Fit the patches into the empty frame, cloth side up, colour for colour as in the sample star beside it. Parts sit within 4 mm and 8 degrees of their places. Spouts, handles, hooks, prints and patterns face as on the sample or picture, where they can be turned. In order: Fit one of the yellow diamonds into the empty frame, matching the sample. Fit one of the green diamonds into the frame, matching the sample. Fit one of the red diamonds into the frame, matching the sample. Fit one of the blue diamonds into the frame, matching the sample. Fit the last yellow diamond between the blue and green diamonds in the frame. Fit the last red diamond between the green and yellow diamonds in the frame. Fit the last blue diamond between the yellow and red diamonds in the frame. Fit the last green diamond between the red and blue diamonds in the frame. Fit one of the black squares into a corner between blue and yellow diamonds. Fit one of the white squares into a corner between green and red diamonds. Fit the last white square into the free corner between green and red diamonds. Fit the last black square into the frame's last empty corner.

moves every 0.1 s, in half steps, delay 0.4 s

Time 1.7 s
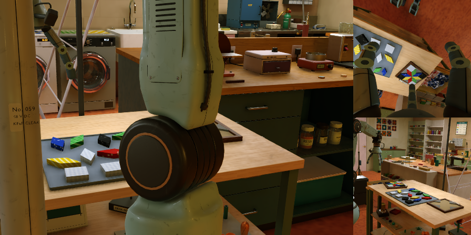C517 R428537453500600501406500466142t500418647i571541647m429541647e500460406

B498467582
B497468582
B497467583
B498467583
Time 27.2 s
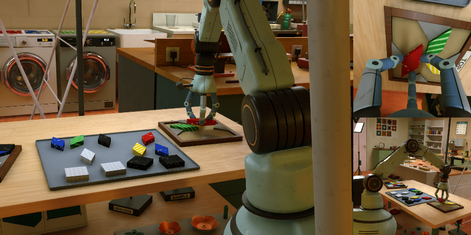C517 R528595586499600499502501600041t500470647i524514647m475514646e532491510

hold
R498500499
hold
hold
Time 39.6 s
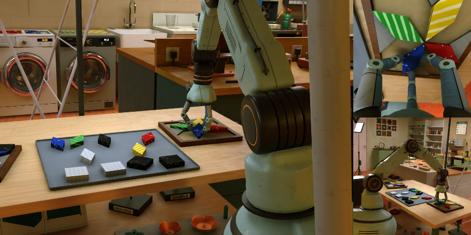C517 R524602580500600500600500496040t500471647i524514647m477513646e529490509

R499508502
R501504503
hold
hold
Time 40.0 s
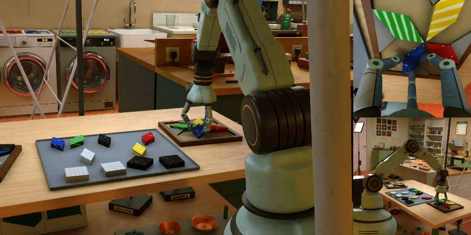C517 R525602580500600500600500496040t500471647i525514647m477513646e529490509

hold
R501506503
R504506501
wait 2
R500500500500500500500
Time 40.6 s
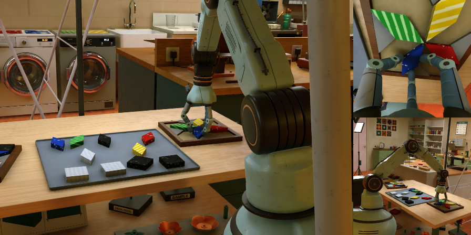C517 R525603580500600499600500496040t500471647i524514646m477512646e529491509

hold
hold
hold
R500500500
Rm501499500
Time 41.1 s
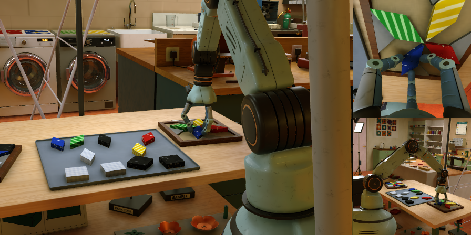C517 R525602580500600499600500496040t500470647i524514646m477512646e529491509

hold
hold
hold
Rt500505499i497496499m500499500
Rt500501500i500499500m500499500
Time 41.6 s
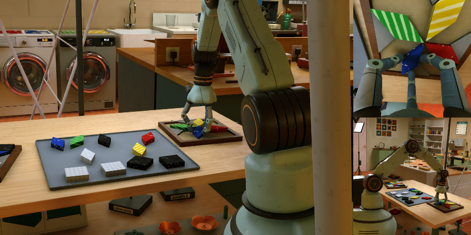C517 R525602580500600499600500496040t500470647i524514646m477512646e529491509

Rt500498500i502501500m498501500
Rt500496500i503502500m496502500
hold
Ri502501500
Rt500500499m498502501
Rt500501500
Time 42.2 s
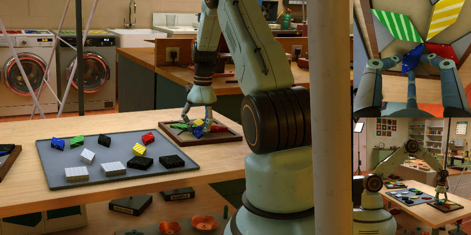C517 R525602580500600499600500496041t500469647i525515647m477512646e529491509

R500498500t500501500
R501496503t500501500
R500488500502500501500t500503499i497498499m503499499
R492474493t500506498i493496498m507497498
R476464478500496500500t500502499i498499499m502499499
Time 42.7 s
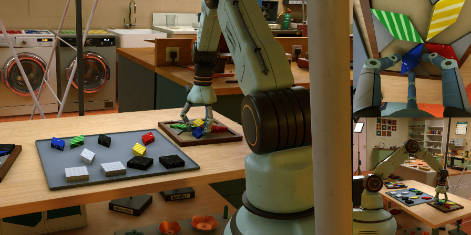C517 R525603580500600499600500496048t500466647i528516647m472515646e529491509

R449462458500492500500t500504499i495497499m505497499
R426466439500488500500t500499501i503501501m498502501
R410474425498486499500
R404488418498486499500m497502501
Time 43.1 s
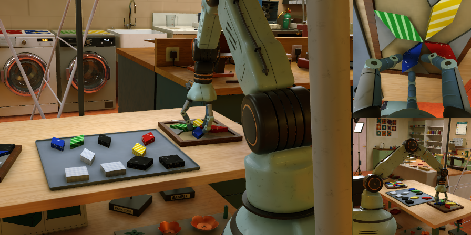C517 R524599580500600500600500496043t500470646i525515646m475514646e529489507

R401502417500486500500
R401512417500486500500
R402522417498486499500
R415526429497486501500
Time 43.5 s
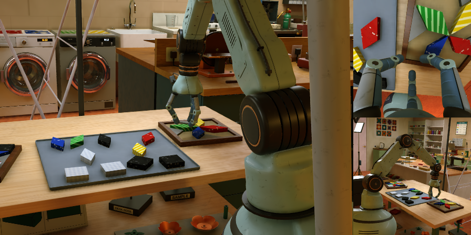C517 R510592567500600500600500505041t500471646i525514646m476514646e523481496

R434528446499488502500
R458526463
R478518484499498502500
R493510495
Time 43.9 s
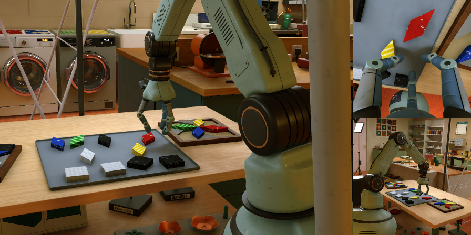C517 R486595547501600500599499517043t500470647i526515646m475515646e513479485

hold
hold
hold
R500504500
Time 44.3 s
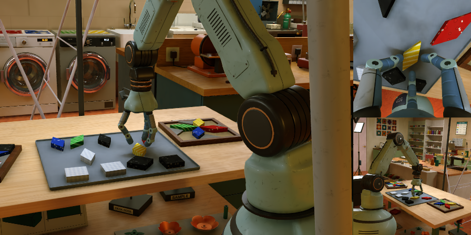C517 R478600540500600500598500521043t500470647i526515646m475515646e510480484

R501510498500498500500
R501514498
R500514500
R500510500
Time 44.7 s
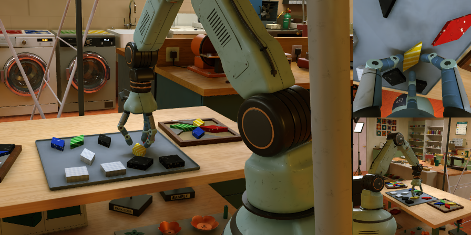C517 R478600540500600500598500521043t500470647i526515646m475515646e510480484

R500506500t500506500i495498500m504497500
Rt500512500i490495500m510494500
R500502500t500512500i490495500m510494500
Rt500502500i495497500m501499500
